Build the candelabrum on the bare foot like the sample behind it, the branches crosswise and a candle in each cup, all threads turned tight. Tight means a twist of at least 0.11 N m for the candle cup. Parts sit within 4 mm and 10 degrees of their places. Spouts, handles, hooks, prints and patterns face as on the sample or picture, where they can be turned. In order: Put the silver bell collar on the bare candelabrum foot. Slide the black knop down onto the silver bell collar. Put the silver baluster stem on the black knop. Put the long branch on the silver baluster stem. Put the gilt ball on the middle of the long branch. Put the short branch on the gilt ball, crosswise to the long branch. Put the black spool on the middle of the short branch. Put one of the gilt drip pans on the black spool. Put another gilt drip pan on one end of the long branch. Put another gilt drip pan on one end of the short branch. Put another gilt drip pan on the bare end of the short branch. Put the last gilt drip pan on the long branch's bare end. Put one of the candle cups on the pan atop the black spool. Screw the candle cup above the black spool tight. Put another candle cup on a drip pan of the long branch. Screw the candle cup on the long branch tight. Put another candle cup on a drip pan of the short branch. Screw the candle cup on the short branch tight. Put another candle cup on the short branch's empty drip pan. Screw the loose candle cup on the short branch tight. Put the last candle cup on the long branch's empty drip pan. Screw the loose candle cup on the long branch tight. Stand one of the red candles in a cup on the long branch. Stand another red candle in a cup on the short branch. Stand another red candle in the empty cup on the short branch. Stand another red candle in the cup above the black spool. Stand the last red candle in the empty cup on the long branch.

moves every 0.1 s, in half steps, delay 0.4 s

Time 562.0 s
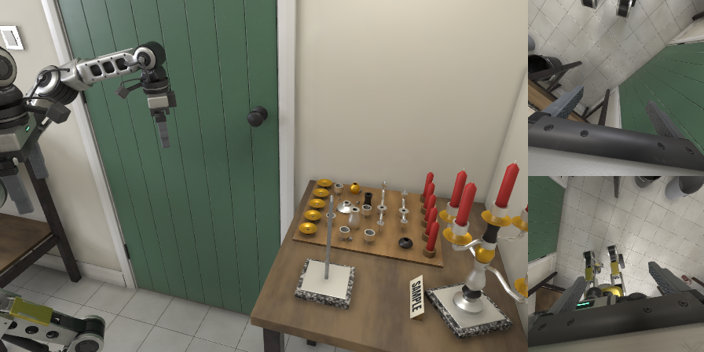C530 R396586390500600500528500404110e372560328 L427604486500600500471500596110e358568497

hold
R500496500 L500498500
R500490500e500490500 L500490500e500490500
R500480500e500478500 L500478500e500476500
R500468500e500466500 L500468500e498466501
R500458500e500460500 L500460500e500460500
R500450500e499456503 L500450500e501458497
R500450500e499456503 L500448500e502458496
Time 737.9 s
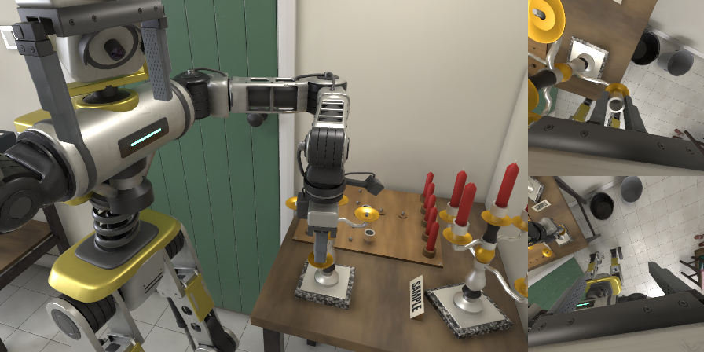C530 R464533338501600500454500411110e404507310 L521620384500600500474500403026e532568456

L500504500500616500500e500496500
L500504500500616500500
L500504500500616500500
L500504500500616500500
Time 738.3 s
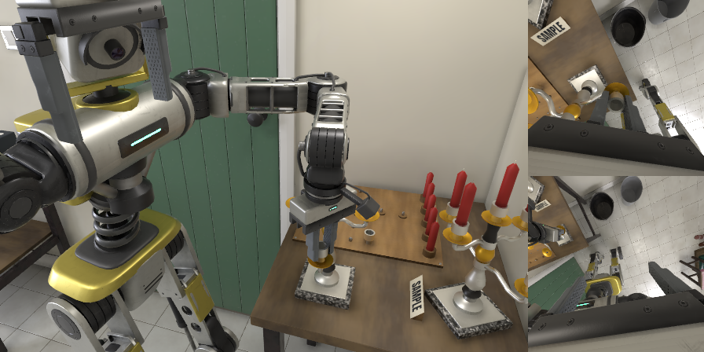C530 R464533338501600500455500411110e404507310 L521620384500600500410500456026e532568455

L500504500500618500500
L500504500498618501500
L500504500498616501500
L500504500500616500500
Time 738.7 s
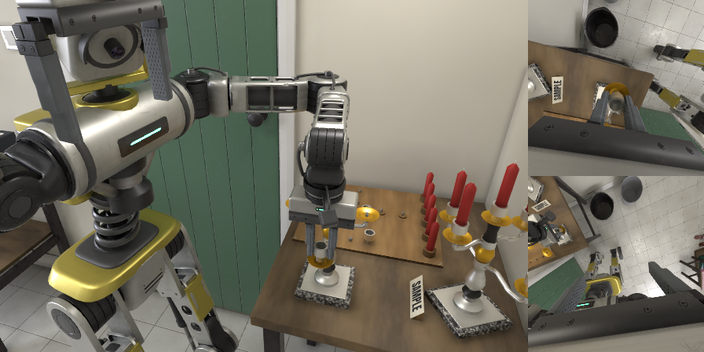C530 R464533338501600500455500411110e404507310 L521620384500600500408500539026e532567455

L500504500500616500500
L500504500500616500500e501492502
L500504500500616500500
L500504500500616500500
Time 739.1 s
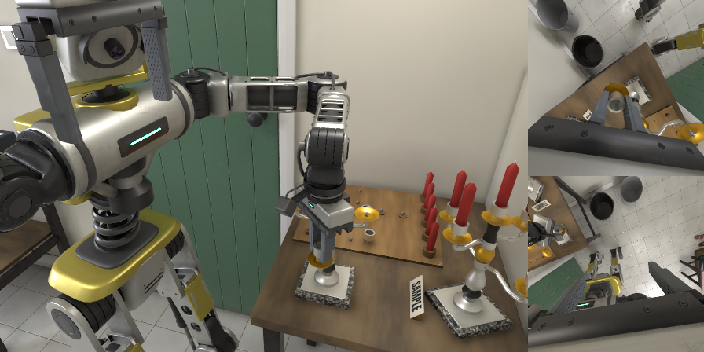C530 R464533338501600500454500411110e404507310 L521620384500600500469500595026e532567456

L500504500500616500500
L500504500500616500500
L500502500500606500510
L500502500500552500508
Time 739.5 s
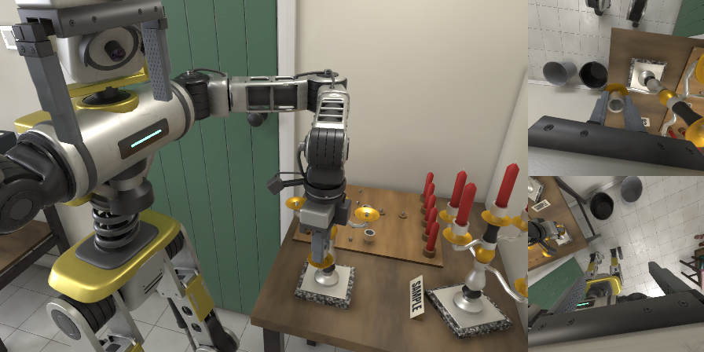C530 R464533338501600500454500411110e404508310 L521620384500600500551500586026e532566456

L500500500500490500500
L500498500500436500500
L500498500500400500500
L500500500500386500500
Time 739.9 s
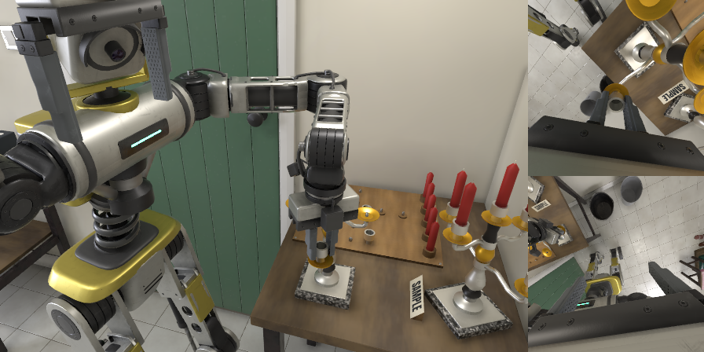C530 R464533338501600500455500411110e404508310 L521621384500600500599500515036e532567455

L500502500500384500500
L500502500500384500500e500494500
L500500500500384500500
L500498500500384500500
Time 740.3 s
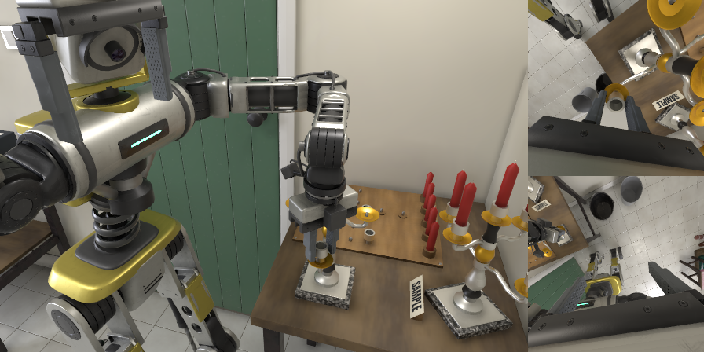C530 R464533338501600500455500411110e404508310 L521620384500600500578500563034e532567455

L500500500500384500500
L500500500500384500500
L500500500500384500500
L500500500500384500500
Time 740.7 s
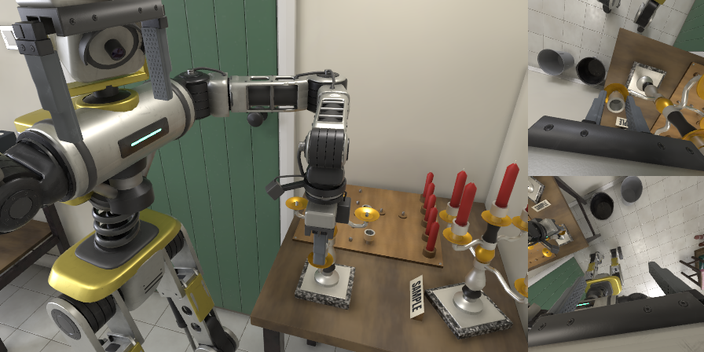C530 R464533338501600500455500411110e404507310 L521620384500600500515500599034e532566456

L500500500500384500500
L500500500500384500500
L500500500500384500500e500498500
L500500500502384499500
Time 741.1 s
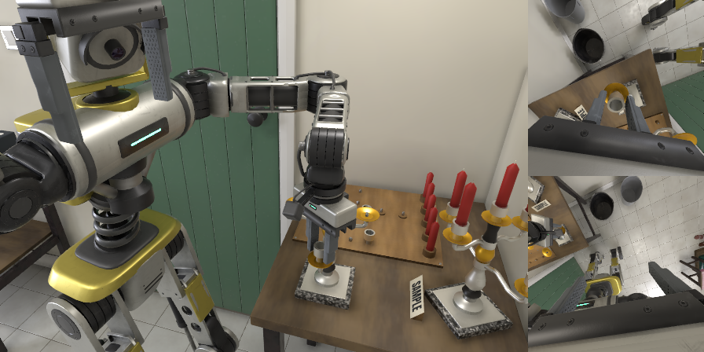C530 R464533338501600500454500411110e404507310 L521620384500600500427500568034e532567456

L500500500502384499500
L500500500500384500500
L500500500500384500500
L500500500500384500500e500498500
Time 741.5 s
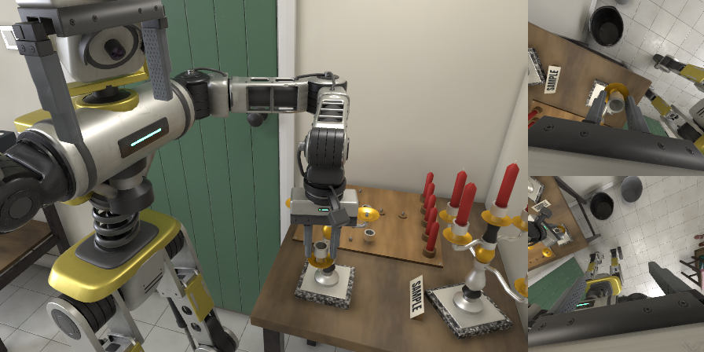C530 R464533338501600500455500411110e404507310 L521620384500600500400500500034e532567456

L500500500500384500500
L500500500500382500500
L500500500500382500500
L500500500500384500500
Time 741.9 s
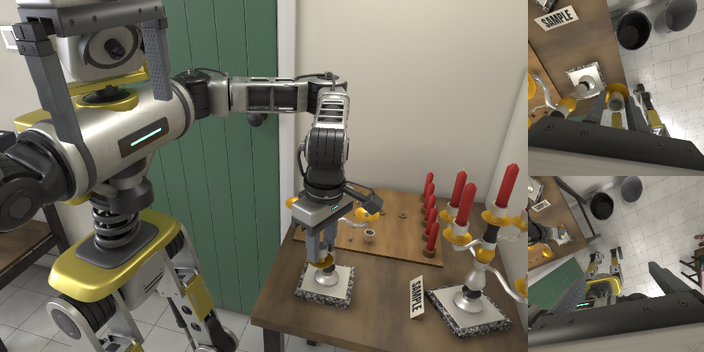C530 R464533338501600500455500411110e404507310 L521620384500600500443500418034e532567455

L500500500500390500500e500498500
L500500500500410500500
L500500500500436500500
L500502500500466500500
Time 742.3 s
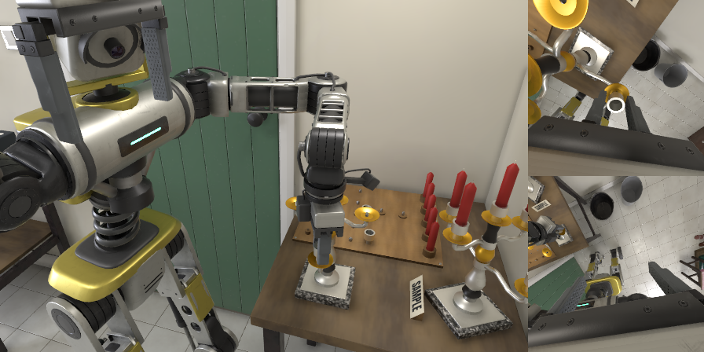C530 R464533338501600500454500411110e404507310 L521620384500600500526500403034e532568456

hold
L500500500
hold
L500500500500508500487
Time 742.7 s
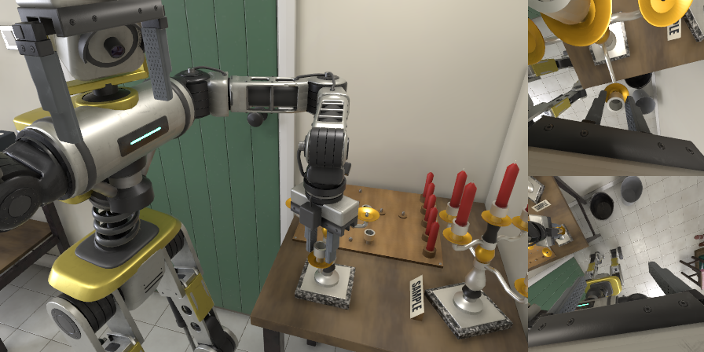C530 R464533338501600500454500411110e404507310 L521620384500600500573500432034e532568456

L500502500500548500500
L500502500500590500500
L500502500500610500500
L500502500500614500500
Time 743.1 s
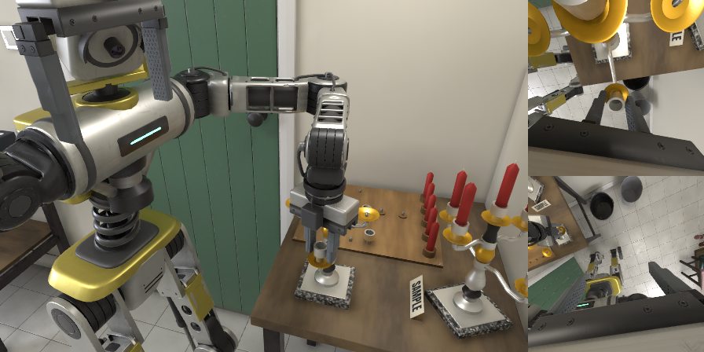C530 R464533338501600500454500411110e404507310 L521620384500600500576500435034e532568456

L500502500500614500494
L500502500500614500500
L500502500500614500500
L500502500500614500500
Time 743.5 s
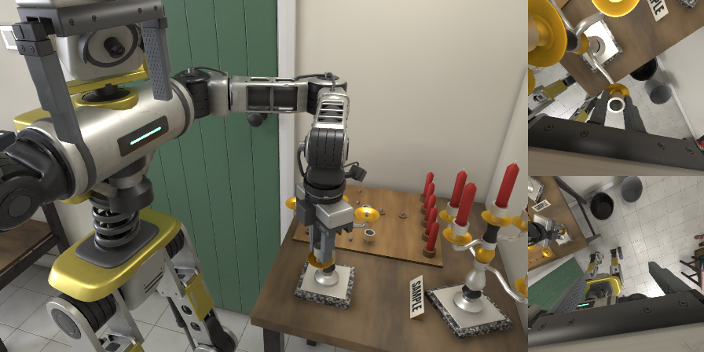C530 R464533338501600500454500411110e404507310 L521620384500600500532500405026e532568456

L500502500500614500500e501490502
L500502500500614500500
L500502500500616500500
L500502500500616500500
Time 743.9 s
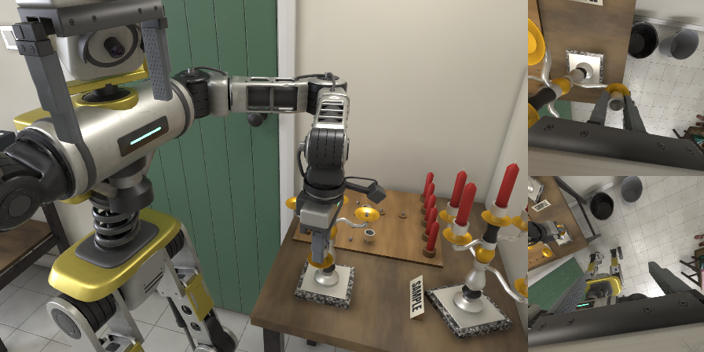C530 R464533338501600500455500411110e404507310 L521621384500600500450500413026e532568456

L500502500500614500500
L500502500500614500500
L500502500500614500500
L500502500500614500500
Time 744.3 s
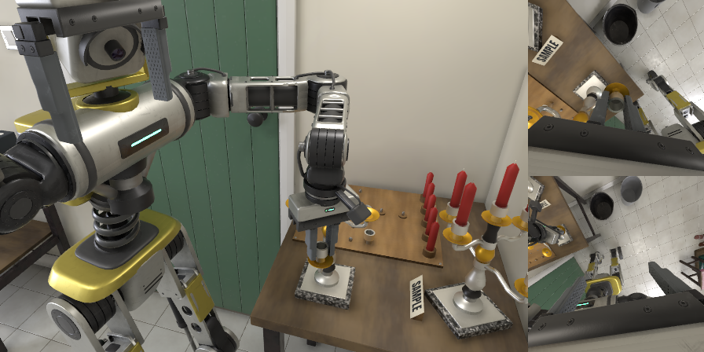C530 R464533338501600500454500411110e404507310 L521621384500600500402500480026e532567456

L500502500500614500500
L500502500500616500500
L500502500500616500500
L500502500500614500500e500496500
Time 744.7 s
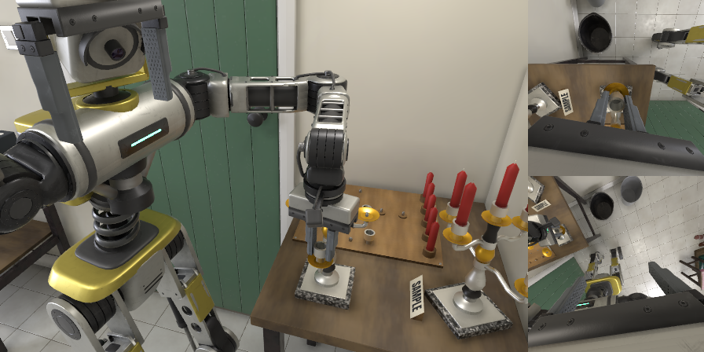C530 R464533338501600500455500411110e404507310 L521621384500600500420500560026e532567455

L500502500500614500500
L500502500501614502500
L500502500501614502500
L500502500500614500500
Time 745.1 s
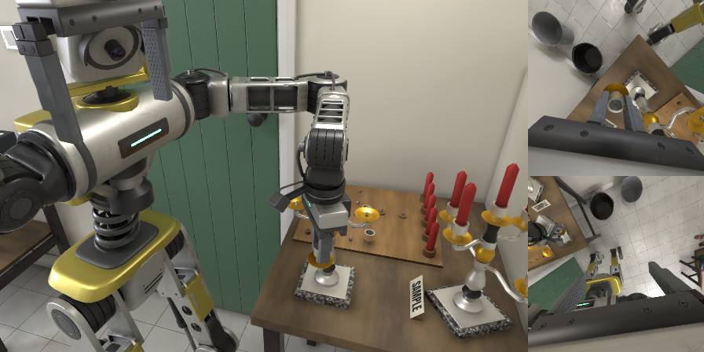C530 R464533338501600500455500411110e404507310 L521621384500600500492500600026e532567455

L500502500500614500500
L500502500500604500510
L500502500500552500508
L500500500500490500500
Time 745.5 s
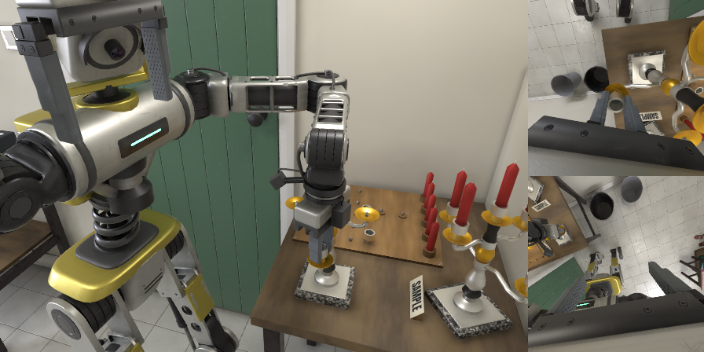C530 R464533338501600500454500411110e404507310 L521621384500600500569500572026e532567455

L500500500500434500500e500496500
L500500500500400500500
L500498500500386500500
L500500500500384500500
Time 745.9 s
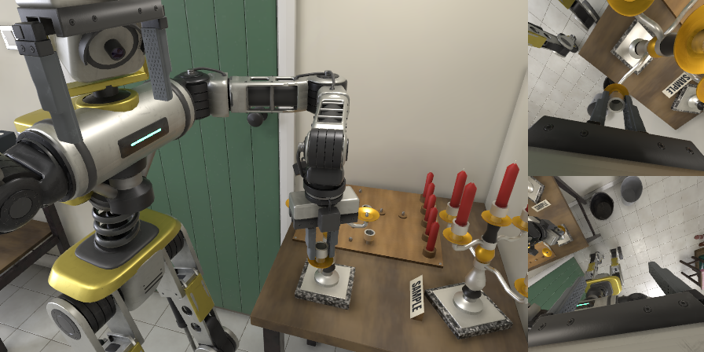C530 R464533338501600500454500411110e404507310 L521621384500600500599500514026e532567455

L500500500500384500500
L500500500500384500500e501494502
L500500500500384500500
L500498500500384500500
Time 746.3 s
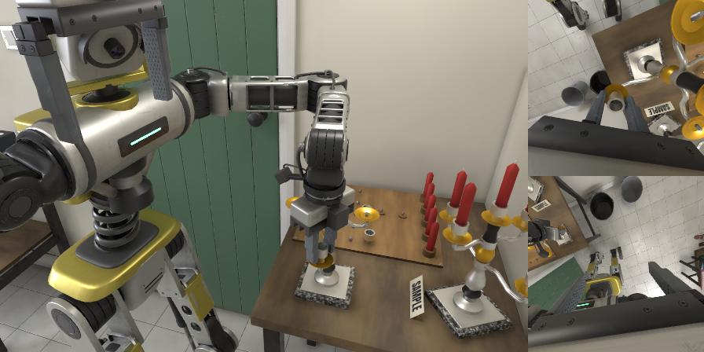C530 R464533338501600500454500411110e404507310 L521621384500600500563500577034e532567455

L500498500500384500500
L500500500500384500500
L500500500500384500500
L500500500500384500500
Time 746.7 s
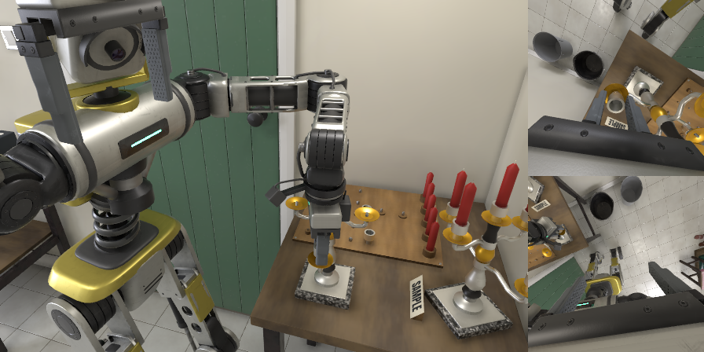C530 R464533338501600500454500411110e404508310 L521621384500600500493500600034e532566455

L500500500500384500500
L500502500502384499500
L500502500502384499500
L500500500500384500500
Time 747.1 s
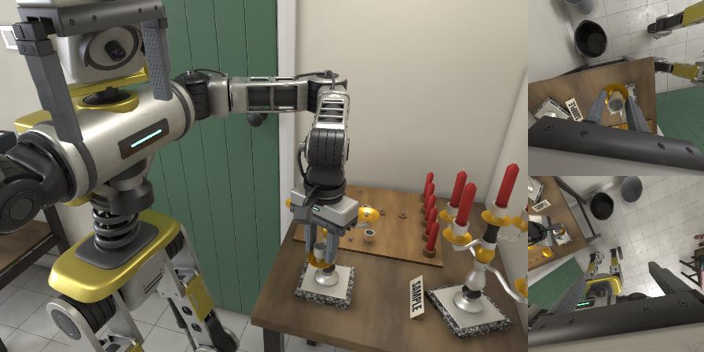C530 R464533338501600500455500411110e404508310 L521621384499600500420499560034e532567456

L500500500500382500500e500494500
L500500500500382500500
L500500500500384500500
L500500500500384500500
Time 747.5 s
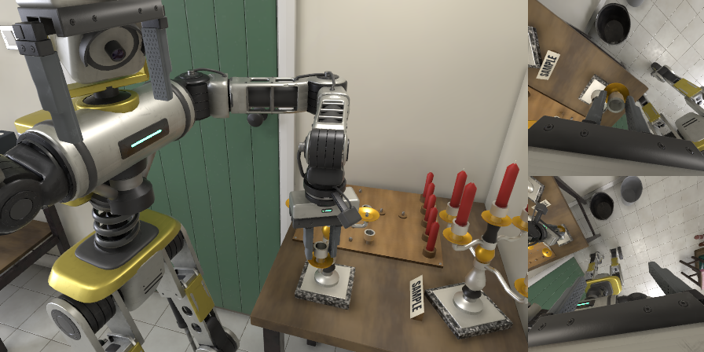C530 R464533338501600500455500411110e404508310 L521621384500600500402500479034e532567455

L500500500502384499500
L500500500502384499500
L500500500500384500500
L500500500500388500500
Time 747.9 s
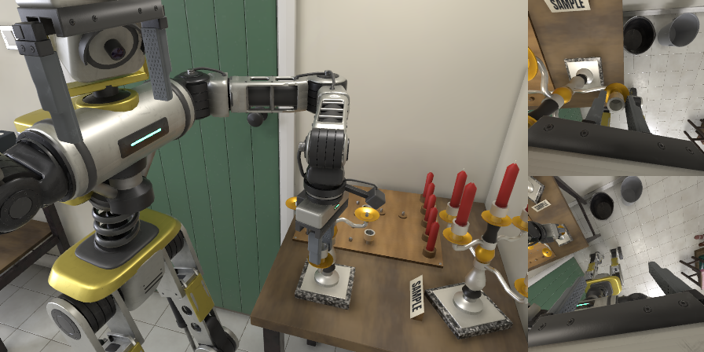C530 R464533338501600500455500411110e404507310 L521621384499600500453500412034e532567456

L500500500500410500500
L500500500500438500500
L500500500500466500500
hold
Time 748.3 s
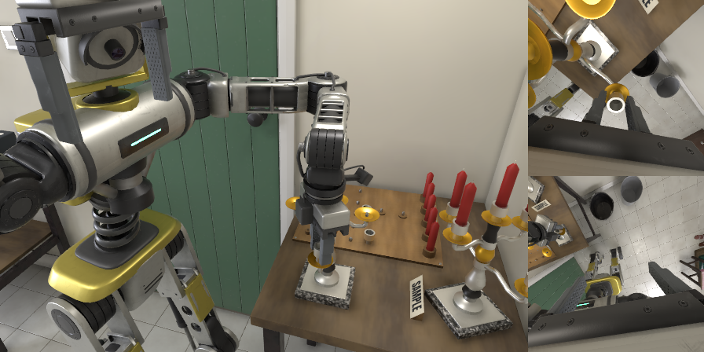C530 R464533338501600500454500411110e404507310 L521621384500600500536500407034e532567456

hold
hold
L500502500500548500487
L500502500500594500500e500494500
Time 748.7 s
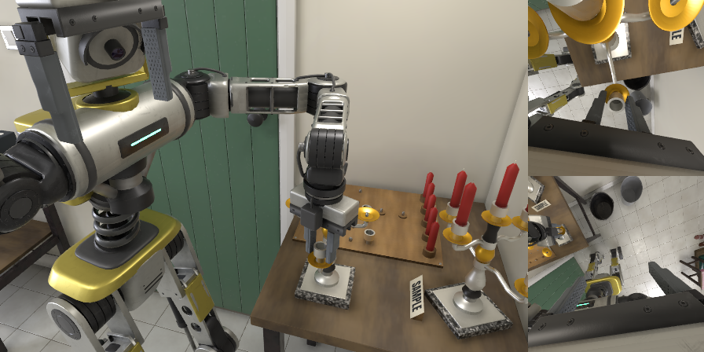C530 R464533338501600500454500411110e404507310 L521621384500600500576500435034e532568456

L500502500500614500500
L500502500500614500500
L500502500500614500494
L500502500500614500500
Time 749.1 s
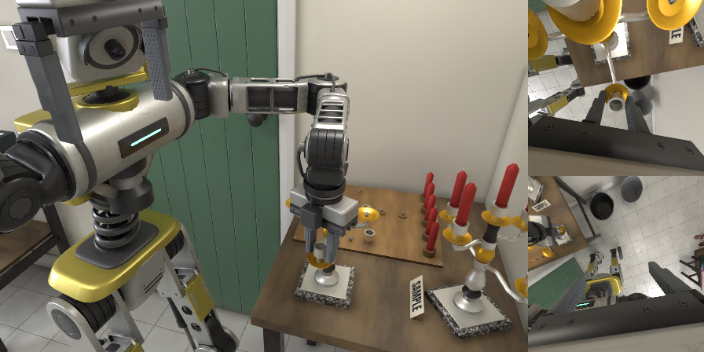C530 R464533338501600500455500411110e404507310 L521621384500600500567500426026e532568456

L500502500500616500500
L500502500500616500500
L500502500500614500500
L500502500500614500500
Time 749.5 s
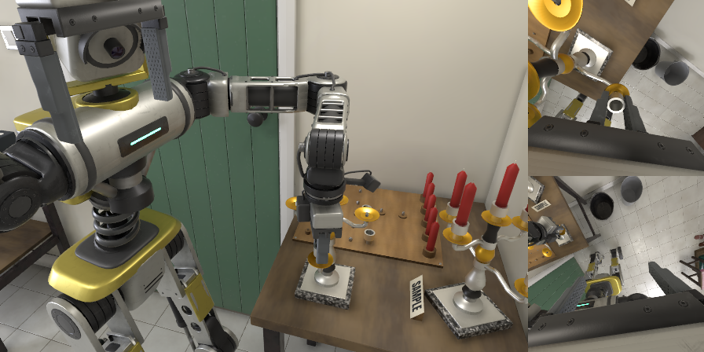C530 R464533338501600500454500411110e404507310 L521621384500600500490500401026e532567456

L500502500500614500500
L500502500500614500500e501492502
L500502500500614500500
L500502500500614500500
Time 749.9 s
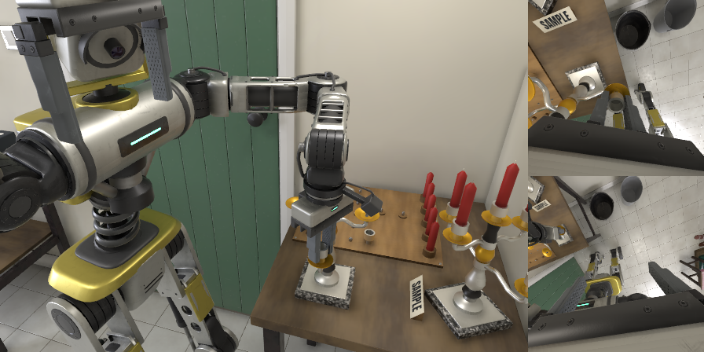C530 R464533338501600500454500411110e404507310 L521621384500600500419500442026e532567456

L500502500500616500500
L500502500500616500500
L500502500500614500500
L500502500500614500500
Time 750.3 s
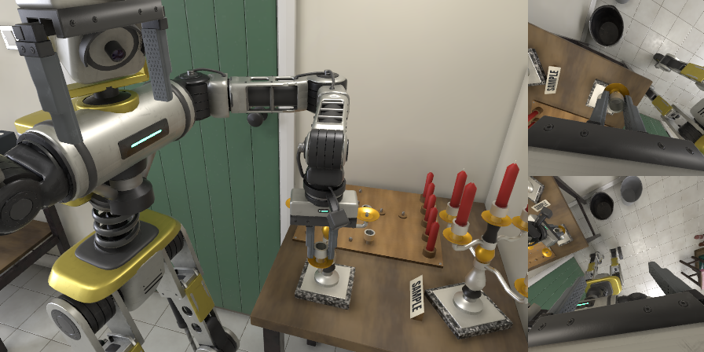C530 R464533338501600500454500411110e404508310 L521621384500600500402500522026e532566455

L500502500500614500500
L500502500500614500500
L500502500500614500500e500494500
L500502500500614500500
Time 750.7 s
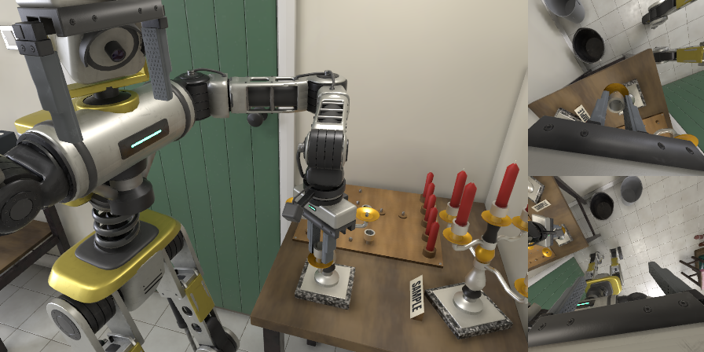C530 R464533338501600500455500411110e404508310 L521621384500600500452500588026e532567456

L500502500500616500500
L500502500500616500500
L500502500500614500500
L500502500500604500510
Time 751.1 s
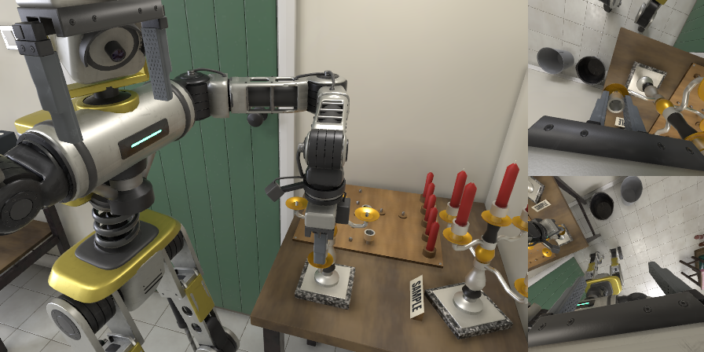C530 R464533338501600500455500411110e404507310 L521621384500600500534500594026e532566456

L500500500500552500508
L500498500500488500500
L500498500500434500500
L500498500500400500500
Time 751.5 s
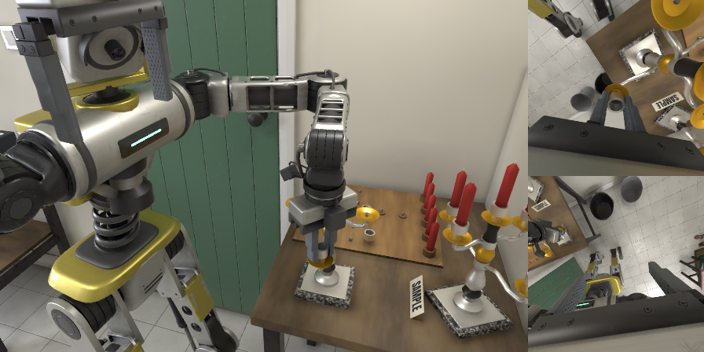C530 R464533338501600500454500411110e404507310 L521621384500600500593500537026e532566456

L500500500500386500500e500496500
L500500500500384500500
L500500500500384500500
L500500500500384500500
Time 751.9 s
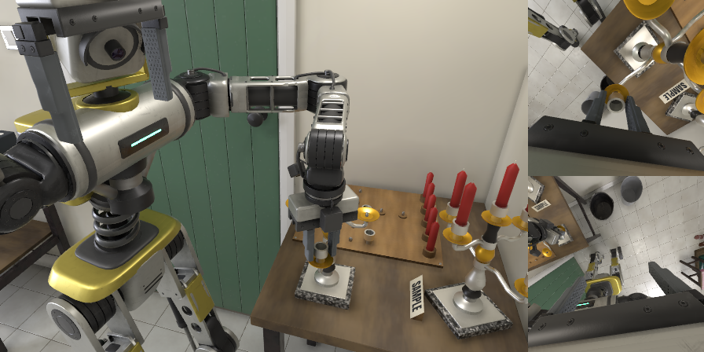C530 R464533338501600500454500411110e404507310 L521621384500600500594500535034e532567456

L500500500500384500500
L500500500500384500500
L500500500500384500500e501494502
L500500500500384500500
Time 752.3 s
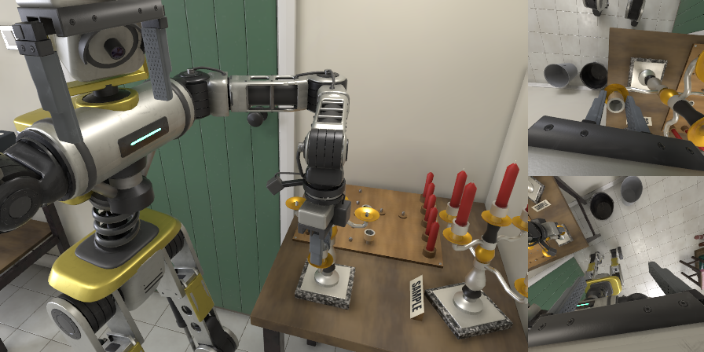C530 R464533338501600500455500411110e404507310 L521621384500600500536500593034e532566456

L500500500500384500500
L500500500500384500500
L500500500500384500500
L502500499500384500500
